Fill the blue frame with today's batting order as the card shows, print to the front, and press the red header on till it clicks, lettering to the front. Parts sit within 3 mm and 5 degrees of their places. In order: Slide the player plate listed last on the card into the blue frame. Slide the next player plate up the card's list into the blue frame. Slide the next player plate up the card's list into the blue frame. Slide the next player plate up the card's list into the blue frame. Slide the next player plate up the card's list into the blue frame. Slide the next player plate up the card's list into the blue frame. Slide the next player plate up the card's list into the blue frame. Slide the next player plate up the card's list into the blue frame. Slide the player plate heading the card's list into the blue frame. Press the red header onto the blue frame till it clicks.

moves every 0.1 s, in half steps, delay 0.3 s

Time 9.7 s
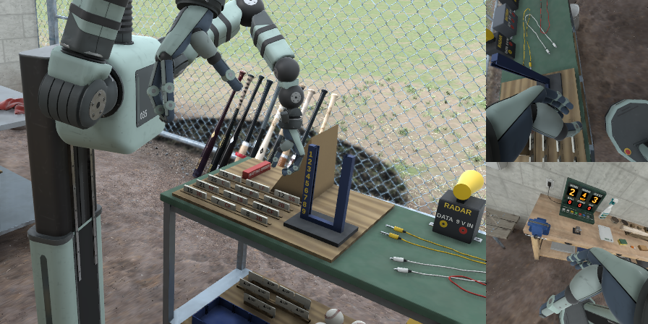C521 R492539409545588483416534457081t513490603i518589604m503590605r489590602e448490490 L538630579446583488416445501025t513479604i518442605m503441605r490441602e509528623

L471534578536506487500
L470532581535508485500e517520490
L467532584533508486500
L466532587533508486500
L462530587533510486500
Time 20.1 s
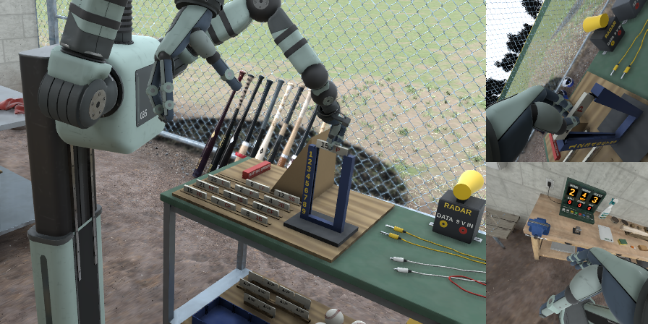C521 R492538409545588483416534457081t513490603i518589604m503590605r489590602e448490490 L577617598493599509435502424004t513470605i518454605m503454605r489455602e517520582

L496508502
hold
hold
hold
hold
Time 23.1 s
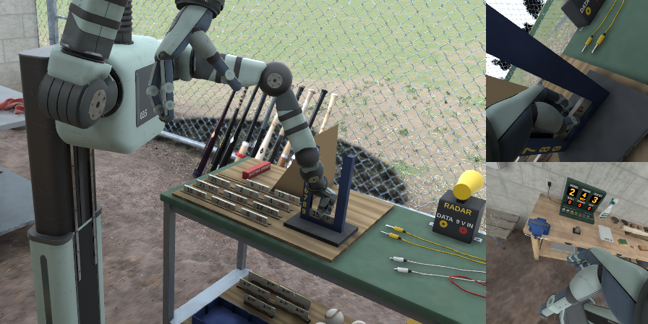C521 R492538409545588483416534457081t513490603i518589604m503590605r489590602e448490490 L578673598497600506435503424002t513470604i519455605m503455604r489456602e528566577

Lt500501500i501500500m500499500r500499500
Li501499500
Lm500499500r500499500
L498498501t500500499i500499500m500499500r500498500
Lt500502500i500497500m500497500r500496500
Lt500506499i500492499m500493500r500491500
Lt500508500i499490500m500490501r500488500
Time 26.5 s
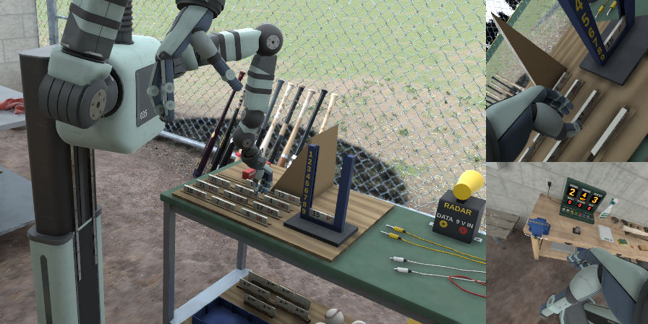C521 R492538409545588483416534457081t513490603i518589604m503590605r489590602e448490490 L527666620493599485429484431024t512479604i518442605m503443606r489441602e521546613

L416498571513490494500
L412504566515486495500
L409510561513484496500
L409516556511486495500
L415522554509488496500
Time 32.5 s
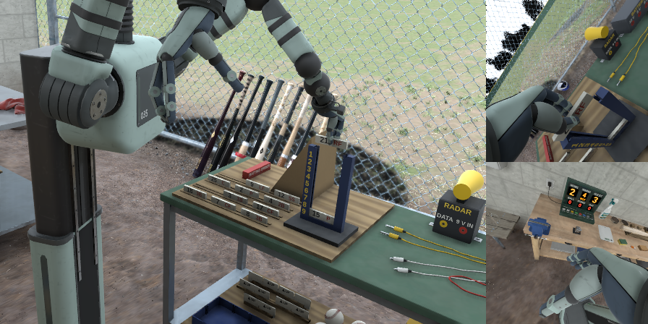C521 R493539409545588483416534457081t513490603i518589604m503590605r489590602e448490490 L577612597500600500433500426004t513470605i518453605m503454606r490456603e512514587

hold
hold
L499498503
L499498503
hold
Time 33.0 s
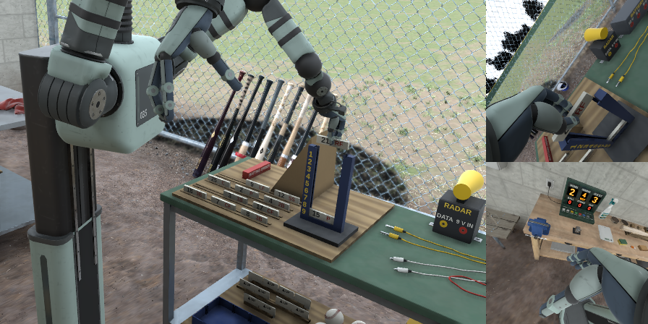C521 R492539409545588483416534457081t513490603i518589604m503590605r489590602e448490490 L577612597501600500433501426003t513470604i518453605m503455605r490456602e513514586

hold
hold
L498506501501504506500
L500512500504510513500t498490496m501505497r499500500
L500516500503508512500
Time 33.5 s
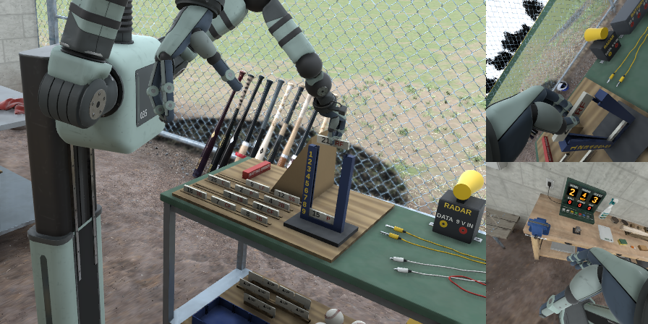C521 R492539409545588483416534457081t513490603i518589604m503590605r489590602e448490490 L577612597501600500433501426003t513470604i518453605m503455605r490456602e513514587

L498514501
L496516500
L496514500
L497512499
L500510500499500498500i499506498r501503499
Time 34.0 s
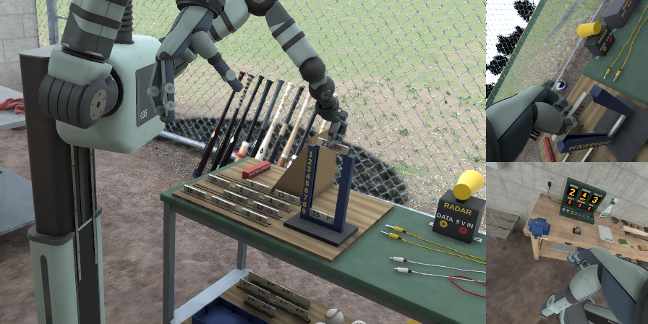C521 R492539409545588483416534457081t513490603i518589604m503590605r489590602e448490490 L577616597494600502430497429004t513470604i518453605m504454605r489455603e514517586

L497512499498500496500
L496512500496500495500
L496508500496500495500
hold
hold
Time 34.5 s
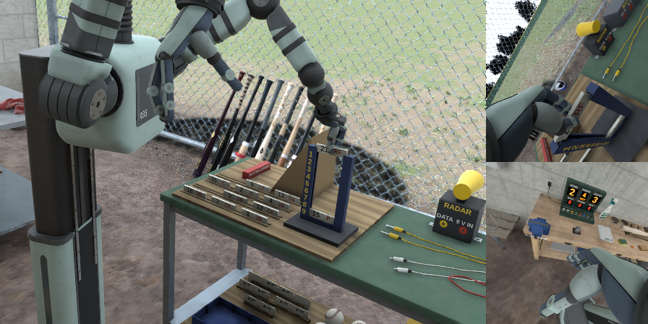C521 R492539409545588483416534457081t513490603i518589604m503590605r489590602e448490490 L577619597496600501430498429004t512470604i518453605m504455605r489456602e516519586

hold
hold
hold
L499516498501500502500t500483494i500510496m500507497
L500538500504500505500t502474489i499515493m500509495r500503498
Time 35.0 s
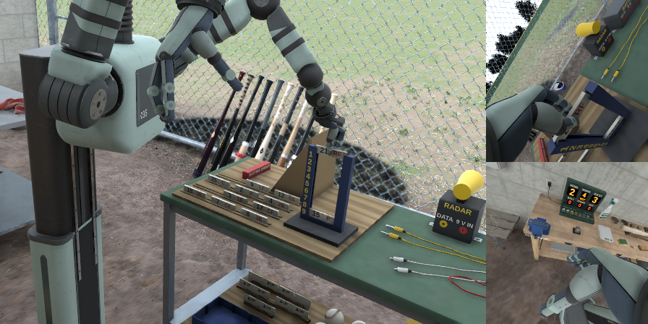C521 R492539409545588483416534457081t513490603i518589604m503590605r489590602e448490490 L577620597497600499430498429004t512470604i517453605m504455605r490456602e516519587

L500562500t502474488m500510495
L500578500i499515493
L498588501i500516493
L498592501
L497592499i498514493
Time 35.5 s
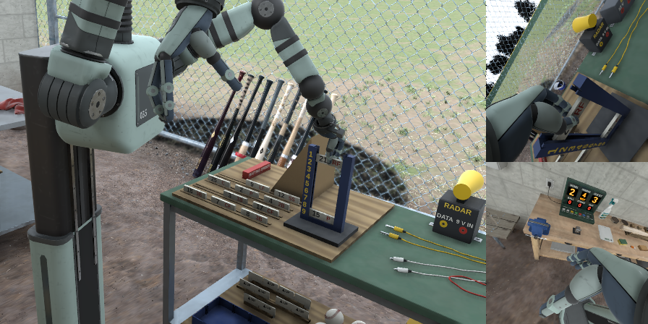C521 R492539409545588483416534457081t513490603i518589604m503590605r489590602e448490490 L578629597495600501430497429002t512469604i516453605m502455605r489457602e520525585

L498592496i495512494r501502500
L500592496
L499586498
L499566498t500473487i496514494r500503499
L499546498
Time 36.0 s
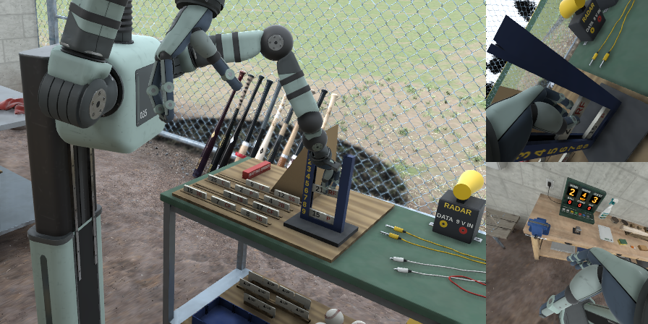C521 R492538409545588483416534457081t513490603i518589604m503590605r489590602e448490490 L578654598495600502430497429002t514470604i521454605m502456605r489457602e527544582

L497522499
Lt501474488i500516493
L498500501
hold
hold
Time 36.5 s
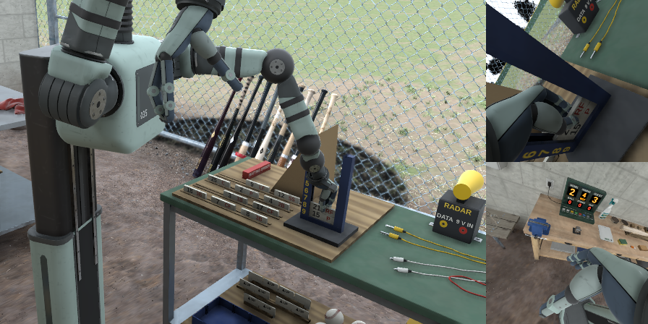C521 R492539409545588483416534457081t513490603i518589604m503590605r489590602e448490490 L578667597495600502430498429002t512469604i516454605m502456605r489457602e529558580

Lt501480491i503513494m502507496
Lt500493498i501504499m501503499r500501500
L497498499t500501500i499500500m499500500r500499500
Li498499500m499499500
Lm500499500r500499500
Lt500500499i499499500m500499500r500499500
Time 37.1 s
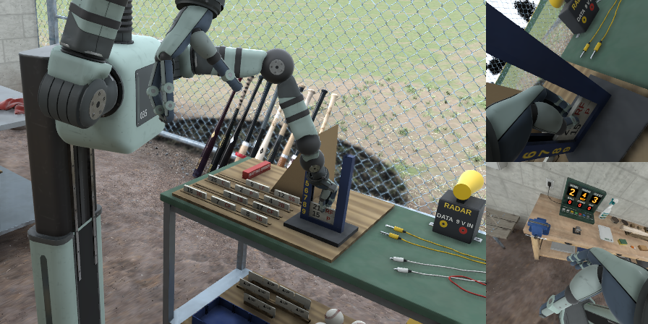C521 R492539409545588483416534457081t513490603i518589604m503590605r489590602e448490490 L578667597495600502430498429003t513470604i516454605m502456605r489457602e529558580

Lt500502500i499497500m500497500r500497500
Lt500506499i500493499m500491499r500492500
Lt500509500i502490500m501488500r500487500
Lt500506500i502492500m501491500
Li503496501r501493500
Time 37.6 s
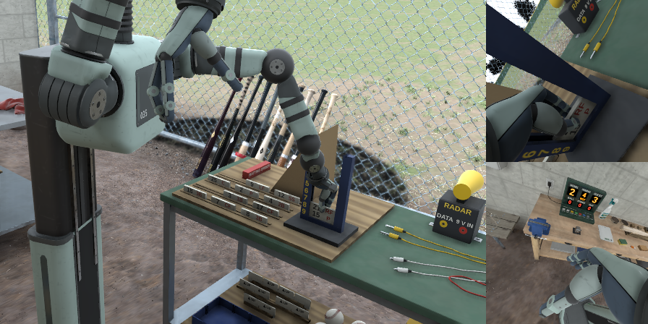C521 R492539409545588483416534457081t513490603i518589604m503590605r489590602e448490490 L578667597495600502430498429009t512473604i513451605m501452605r489454602e529558580

Lm501499500
L498498501i502500500
hold
hold
L498494501
L498488501
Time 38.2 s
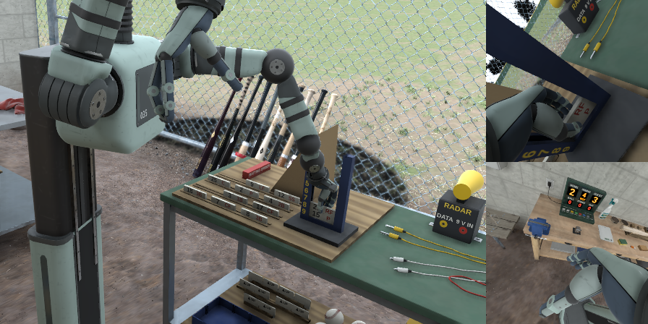C521 R492539409545588483416534457081t513490603i518589604m503590605r489590602e448490490 L578667597495600502430498429025t512480604i517442605m503442605r490442602e529558580

L497470499
L492456493
L474456468
L451468444
L430484436498498501500
L413494448497496499500
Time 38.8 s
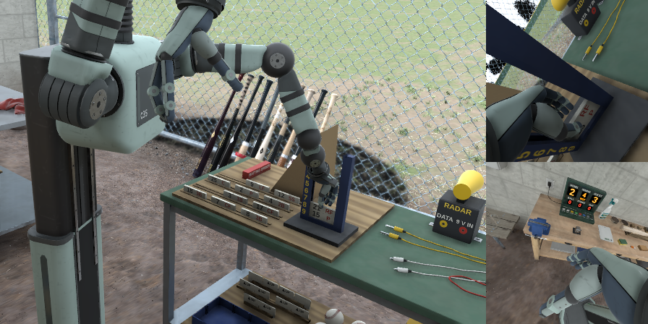C521 R492539409545588483416534457081t513490603i518589604m503590605r489590602e448490490 L578662597495600502430498429025t512480604i517442605m503442605r490442602e528553581

L405502487495494498500
L405506528490492498500
L418508566488490497500
L435510586488490497500
L454514599491492495500
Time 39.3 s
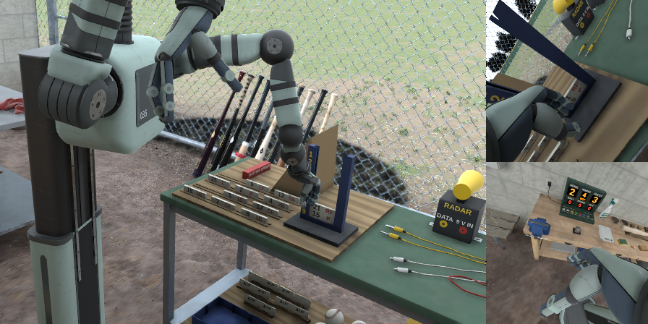C521 R492539408545588483416534457081t513490603i518589604m503590605r489590602e448490490 L560658585496600500431497427025t512480604i517442605m503442605r490442602e527545575

L469518601496494495500
L480520603504494498500
L489522603511494499500
L499526600514494498500
L505530590513494498500
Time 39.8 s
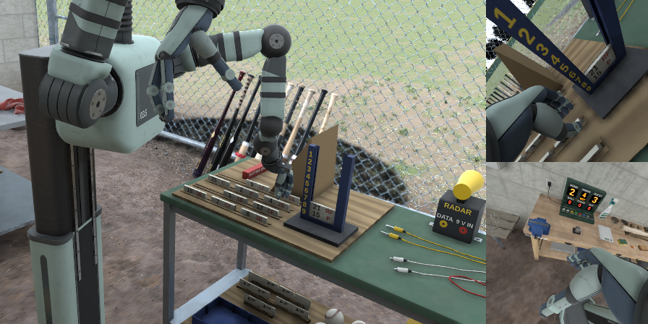C521 R492538409545588483416534457081t513490603i518589604m503590605r489590602e448490490 L544662606500600491437493423025t512480604i517442605m503442605r490442602e526545594

L508536563509496500500
L503538534
L501526511
hold
hold
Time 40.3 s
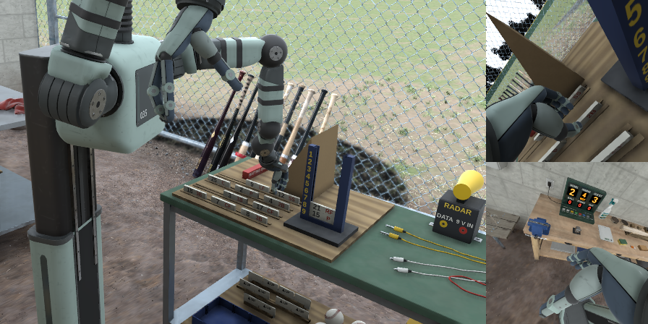C521 R492538409545588483416534457081t513490603i518589604m503590605r489590602e448490490 L544669630500600500441501419025t512480604i517442605m503442605r490442602e526554604

hold
hold
L497498499
L496498497
hold
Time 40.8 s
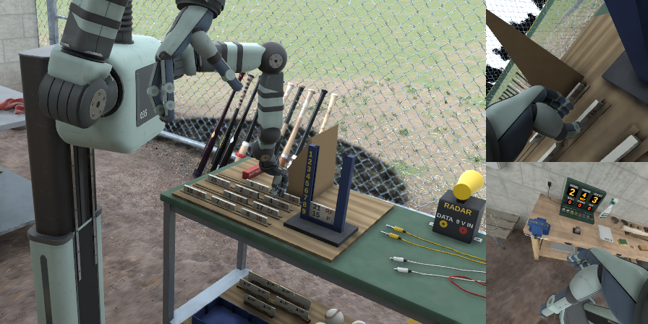C521 R492539409545588483416534457081t513490603i518589604m503590605r489590602e448490490 L545673632500600501441501419025t512480604i517442605m503442605r490442602e526557604

hold
hold
L497512499t500497500i500503500m500503500r500504500
L497526499498502501500t500496500i500505500m500504500r500506500
L497534499t500496500m500504500
L499532498t500496500i500505500m500504500r500506500
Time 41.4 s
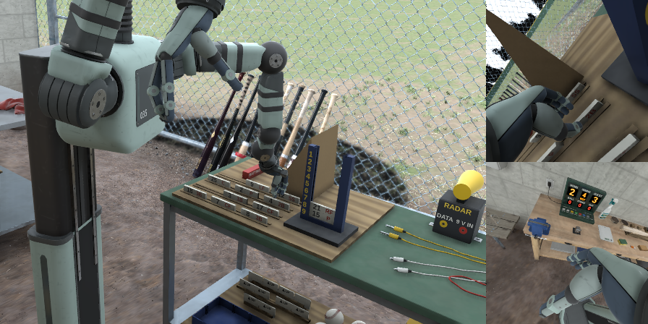C521 R492538409545588483416534457081t513490603i518589604m503590605r489590602e448490490 L544673631500600501441501419025t512480604i517442605m503442605r490442602e526557604

L499522498t500497500i500505500m500504500r500506500
L497510499t500497500i500505500m500504500r500506500
Lt500497500i500505500m500504500r500506500
Lt500496500i500505500m500504500r500506499
Lt500496500i500506500m500504500r500503499
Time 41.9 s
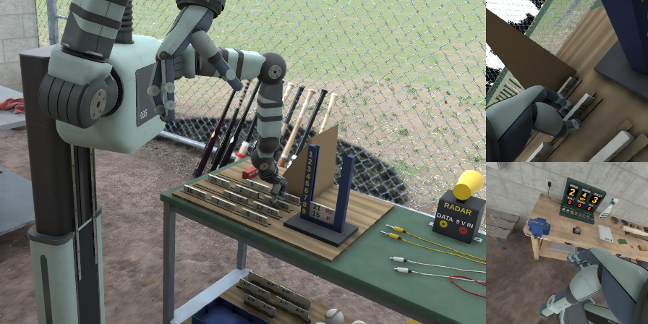C521 R492538409545588483416534457081t513490603i518589604m503590605r489590602e448490490 L545681631500600500440500420012t513474604i517450605m503448605r490451603e526564603

Lt500501500i500501499m500505500r500500499
L497496499i500500499m500505500
L497488499t500497499i500503499m501500500r500501500
L499464498t501491498i500507499m500500499
L501436497t501487497i500509498m500501499r500501500
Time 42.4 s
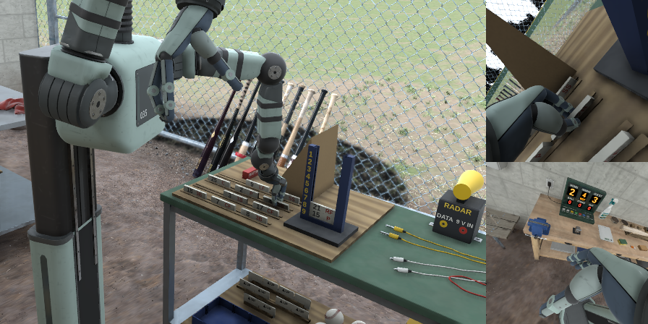C521 R492538409545588483416534457081t513490603i518589604m503590605r489590602e448490490 L545681631500600500440500420007t512474605i518454606m503454605r490454602e526565603

L503408492505496497500t501487496i499510496m500503498r500502499
L507392481512494497500r500503499
L517386474514492498500
L526386472513492498500m500502499
L534390475509492500500
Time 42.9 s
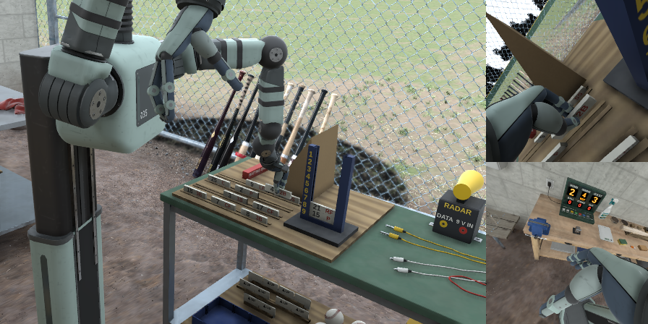C521 R492538409545588482416534457081t513490603i518589604m503590605r489590602e448490490 L545666630501600502442502419004t513471604i518455606m503454605r489455602e526553604

L542392476505494502500
L545392478500498504500
L544390481496502506500
L540390481494508505500
L535394477491512504500
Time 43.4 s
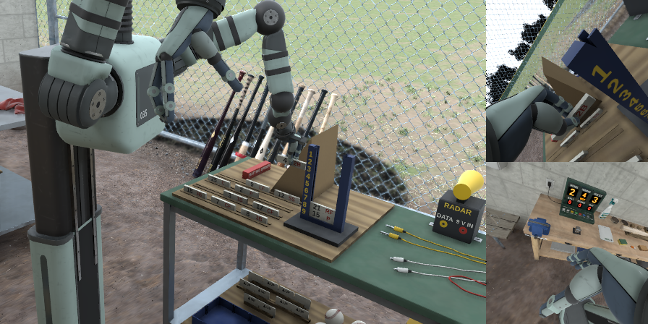C521 R492539409545588483416534457081t513490603i518589604m503590605r489590602e448490490 L554637624501599510447509416004t513471604i518455606m503455604r489456602e521530596

L533412453489516501500
L534442428490518498500
L545476414494516496500
L556502413496514495500
L553512426
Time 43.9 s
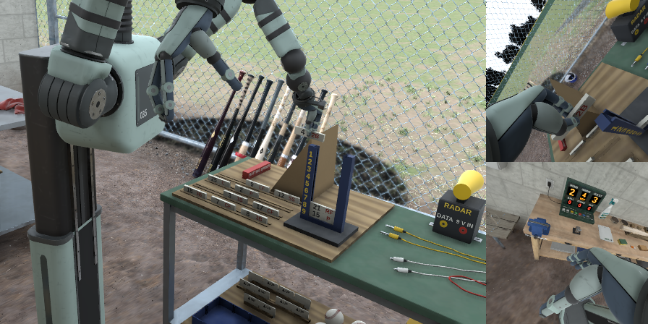C521 R492538409545588482416534457081t513490603i518589604m503590605r489590602e448490490 L564612615498600502439501421004t513471604i518455606m503455604r489456602e508510596

L541510447497504499500
L523504474
L504500494
hold
hold
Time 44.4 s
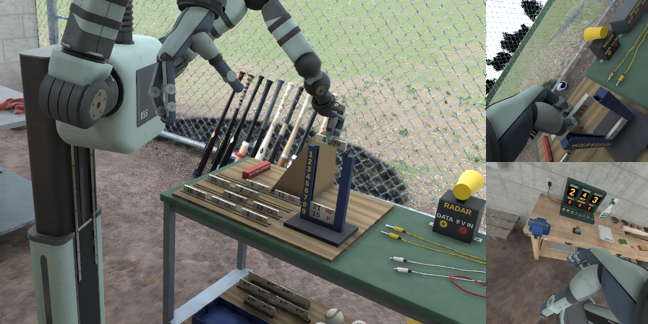C521 R493539409545588483416534457081t513490603i518589604m503590605r489590602e448490490 L577612597500600500432500426004t513471604i518455606m503455604r489456602e512513586

hold
hold
L500500500
L499498503t500488496i499511496m500501500r501503499
L499498503
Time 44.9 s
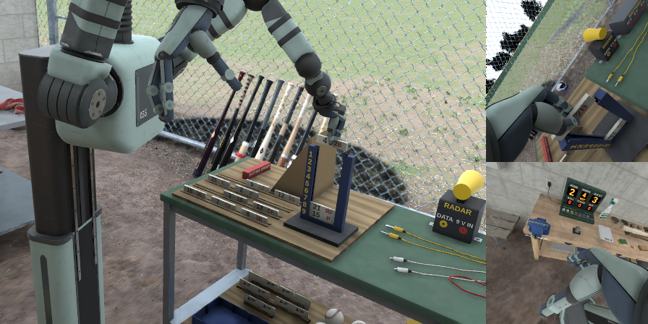C521 R492538409545588483416534457081t513490603i518589604m503590605r489590602e448490490 L577612597500600499432500426004t513471604i518455606m503455604r489456602e512514586

hold
hold
hold
L498504501503496501500
L501510502506492504500
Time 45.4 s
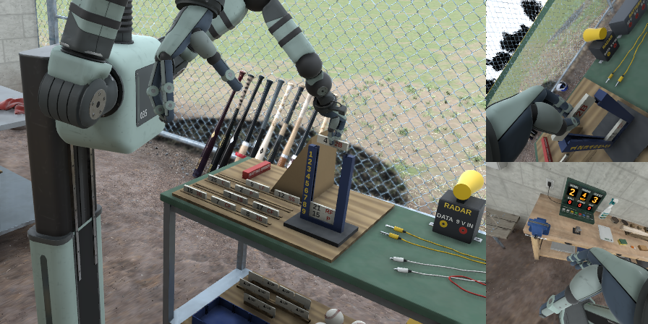C521 R492539409545588483416534457081t513490603i518589604m503590605r489590602e448490490 L577612597500600499432500426004t513471604i517455606m503455605r490456602e512514586

L500514500
L498514501
L496514502
L496514502
L498512501
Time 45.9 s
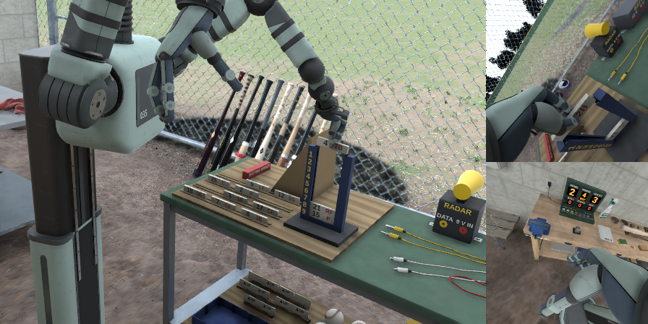C521 R492539409545588483416534457081t513490603i518589604m503590605r489590602e448490490 L578615597498600502435501424004t513471604i517455606m503455605r490456602e514516583

L499510498
L497512499496500497500
L496512500495500494500
hold
L497502499
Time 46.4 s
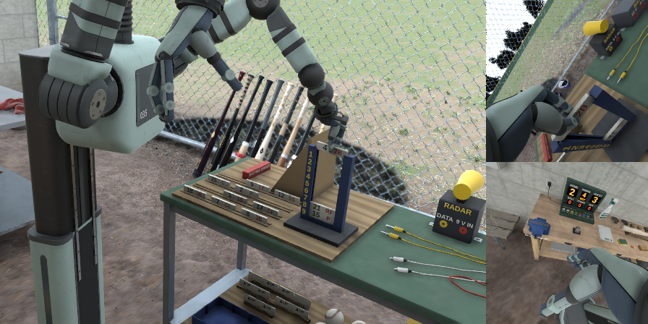C521 R492538409545588483416534457081t513490603i518589604m503590605r489590602e448490490 L578618597499600502435501424004t512471604i517455606m503455605r490456602e516519583

hold
hold
hold
hold
L497514499t501481493i499515493m501503498
L498532501t502473488i499520490m501505497r500504498
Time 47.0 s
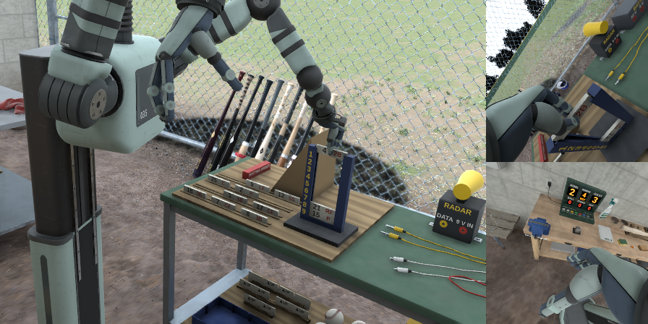C521 R492539409545588483416534457081t513490603i518589604m503590605r489590602e448490490 L578620597501600500435501424004t512471604i517455606m503455605r490456602e516519584

L500554500
L499568498i496520490m500504498
L499578498
L500580500
L499582498
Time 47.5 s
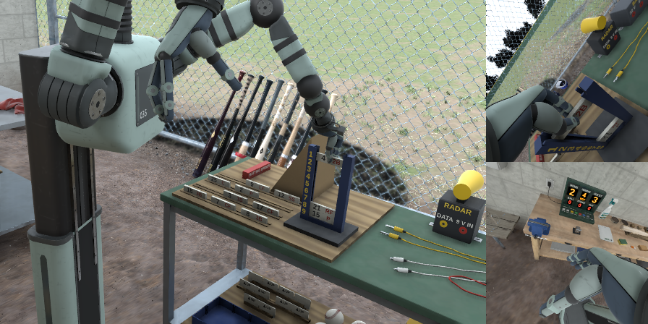C521 R492538409545588483416534457081t513490603i518589604m503590605r489590602e448490490 L578628597501600500435501424003t512471604i518456606m504455604r489457602e519524584

L497582499
L499582498
L499574498
L499558498
L499538498
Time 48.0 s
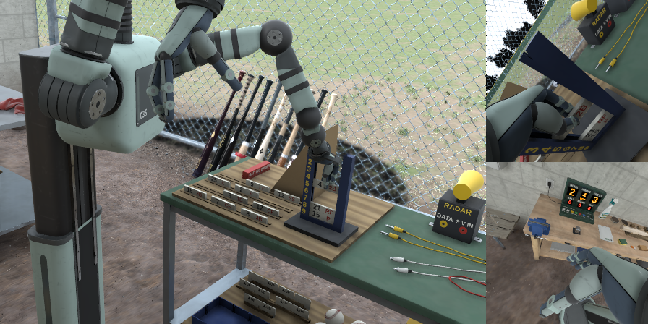C521 R492538409545588483416534457081t513490603i518589604m503590605r489590602e448490490 L578649598501600500435501424003t512471604i518456606m503455604r489457602e526540581

L499518498
hold
hold
Lt502479492i498516493m500503500r501503499
Lt501493498i499506498m500501500r500501500
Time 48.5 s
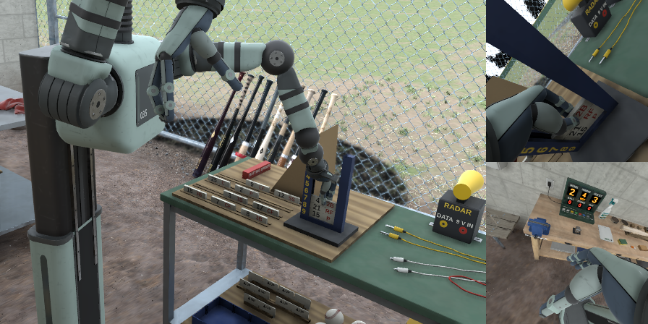C521 R492538409545588483416534457081t513490603i518589604m503590605r489590602e448490490 L578661598501600500435501424003t512471604i518456606m503455604r489457602e528553580

Lt500501500i501500500m500500499r500499500
Li501500500m500499499
Li501499500r500499500
L498498501t500500499m500498500r500499500
Lt500502499i500497499m500497500r500497500
Lt501506499i500490499m500493500r500492500
Lt501509500i499486498m500490501r500487500
Lt501506501i499490500m500491501
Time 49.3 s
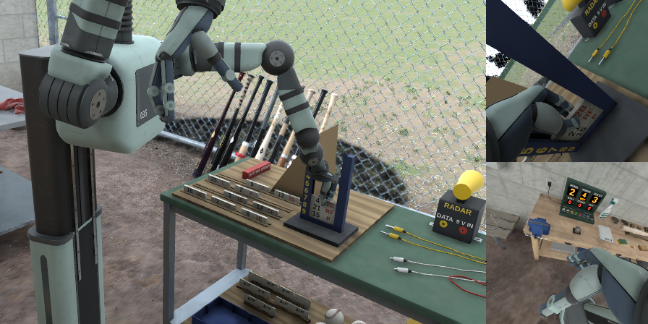C521 R492539409545588483416534457081t513490603i518589604m503590605r489590602e448490490 L578661597501600500435501424007t512473604i519453606m503453604r489455602e528553580

Lt500502501i499496500
hold
hold
Lt500499500r501500500
L497496499
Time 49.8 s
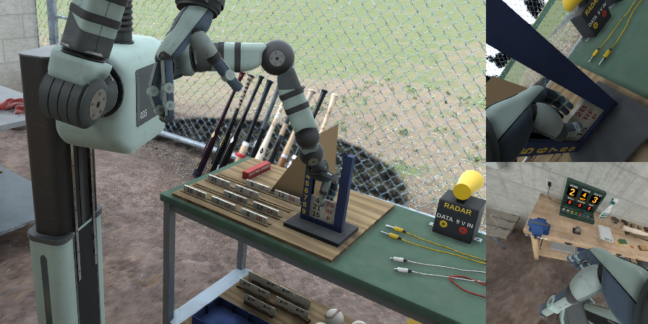C521 R492539409545588483416534457081t513490603i518589604m503590605r489590602e448490490 L578661597501600500435501424026t513480605i518441605m503442605r489442602e528553580

L497494499
L497488499
L497470499
L492452493
L468456464
L441472437
L418492435494498505500
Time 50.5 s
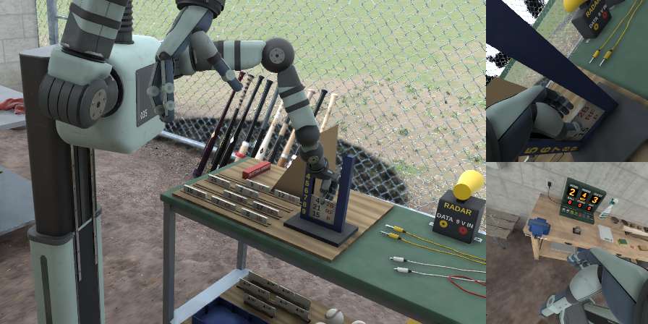C521 R492539409545588483416534457081t513490603i518589604m503590605r489590602e448490490 L578658597501600500435501424025t513480605i518442605m503442605r490442602e528550580

L405506450485498511500
L398518482477502513500
L400524512470508512500
L411526551470514507500
L429526578477516502500
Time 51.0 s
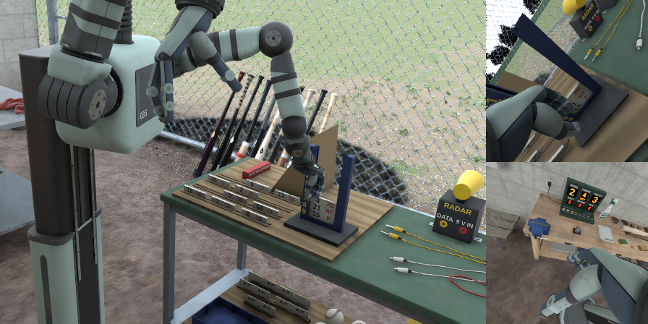C521 R492539409545588483416534457081t513490603i518589604m503590605r489590602e448490490 L563653585498600495436495424025t513480605i518442605m503442605r490442602e526540576

L440524597483514497500
L445518604488512494500
L441512599494510492500
L431510593500508491500
L422510584505504491500
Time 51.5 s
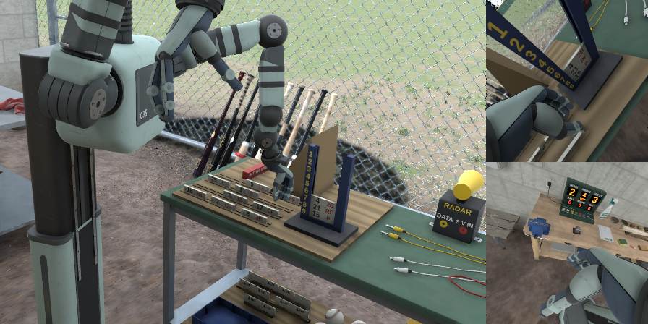C521 R492538409545588483416534457081t513490603i518589604m503590605r489590602e448490490 L541660597491596475428476434025t513480605i518442605m503442605r490442602e523539602

L414510576507500492500
L408510568511496495500
L402510560513492496500e455540564
L398512551515488495500
L395512544518486496500
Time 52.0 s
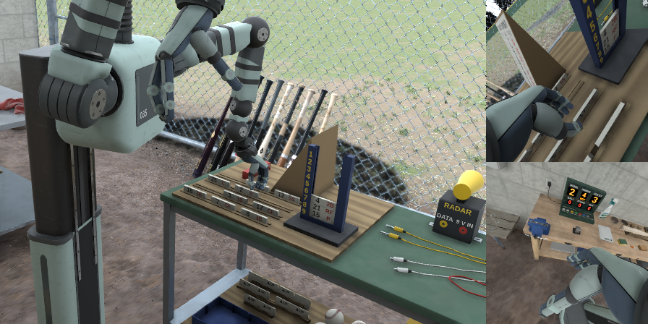C521 R492538409545588483416534457081t513490603i518589604m503590605r489590602e448490489 L523663621497597475424482438025t513480605i518442605m503442605r490442602e513544627

L394512537520484499500
L397512529518482500500
L407512524514482502500
L423506528512486501500
L432504526511490499500
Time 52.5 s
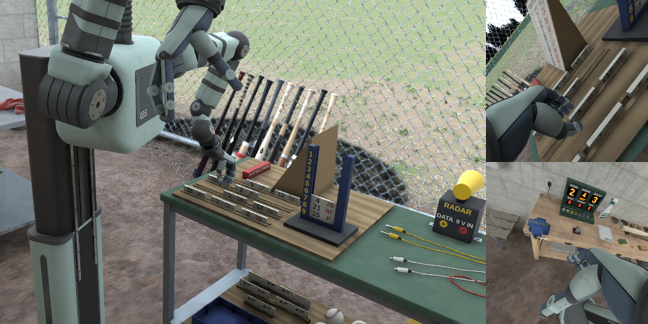C521 R492538409545588483416534457081t513490603i518589604m503590605r489590602e449490489 L497667634501599490430493428025t513480605i518442605m503442605r490442602e498558644

L447514519508494498500
L461532512
L480530505500500500500
L494514501
hold
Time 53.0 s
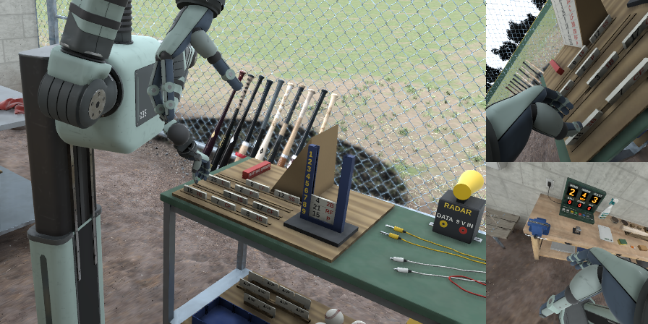C521 R492538409545588483416534457081t513490603i518589604m503590605r489590602e449490489 L477670641500600500440500420025t513480605i518442605m503442605r490442602e456570658

hold
hold
hold
hold
L496498497
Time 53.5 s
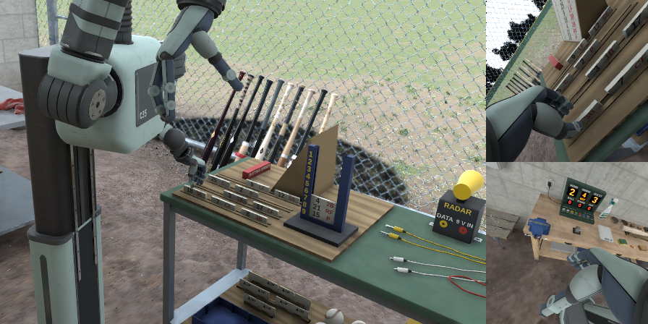C521 R493539409545588483416534457081t513490603i518589604m503590605r489590602e449490489 L475674642500600500440500420025t513480605i518442605m503442605r490442602e451572657

L496498497
L496498497
hold
hold
L498512501t500497500i500502500m500502500r500503500
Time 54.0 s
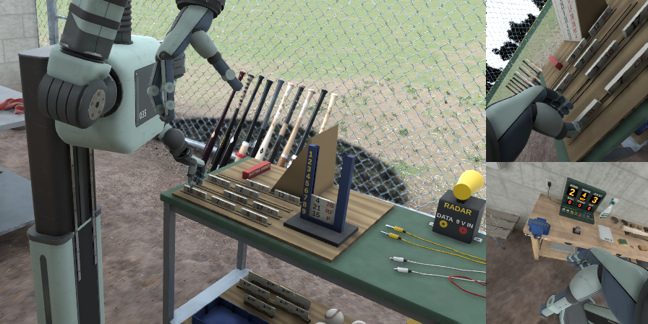C521 R492538409545588482416534457081t513490603i518589604m503590605r489590602e449490489 L474674642500600500440500420025t513480605i518442605m503442605r490442602e450572657

L498526501t500494500i500505500m500505500r500505500
L498532501r500505500
L497532499t500495500i500505500m500505500r500505500
L497522499t500495500i500505500m500505500r500505500
L497510499t500495500i500505500m500505500r500505500
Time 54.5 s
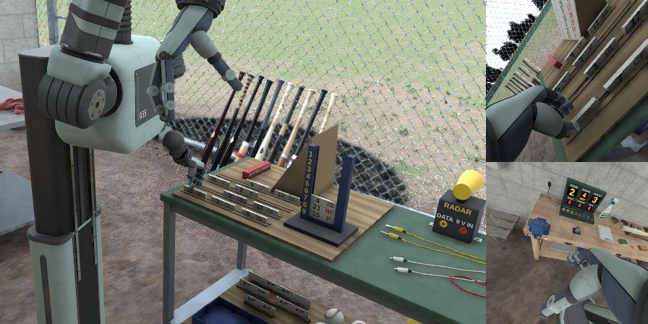C521 R492538409545588483416534457081t513490603i518589604m503590605r489590602e449490489 L474676642500600500440500420021t513477605i518444605m503444605r490444602e448574657

Lt500495500i500505500m500505500r500505500
Lt500495500i500505500m500505500r500505500
Lt500499500i500505500m500500499r500502500
Lt500495498i500502499m500501499
L499496498t501490496i500503498m500502499r500502499
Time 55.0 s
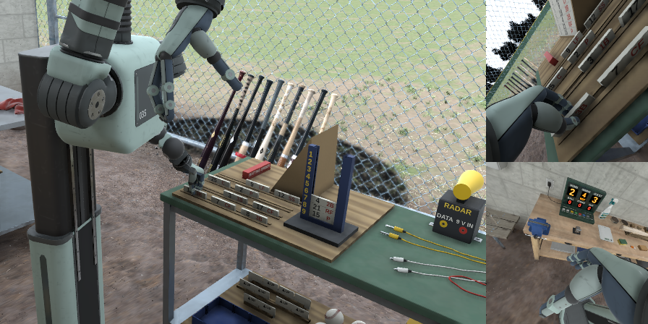C521 R492538409545588482416534457081t513490603i518589604m503590605r489590602e449490489 L474682642500600500440500420006t513470605i518451605m503451605r490452602e444578656

L499490498t501486495i500505497m500504499
L499468498r500503499
L504448498i499506498
L514452498i499507498
L528468498500502500500e565468507
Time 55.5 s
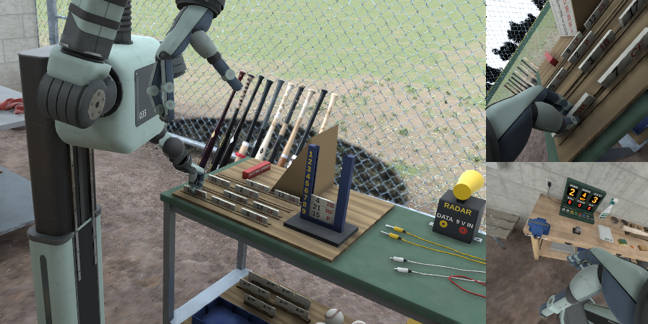C521 R492538409545588482416534457081t513490603i518589604m503590605r489590602e449490489 L474681642500600500440500420004t513469605i518452605m503452605r490453603e445577656

L535478499e597474498
L532482493498502501500
L535482490496502502500
L548482488496502502500
L568476494498504501500e655436415
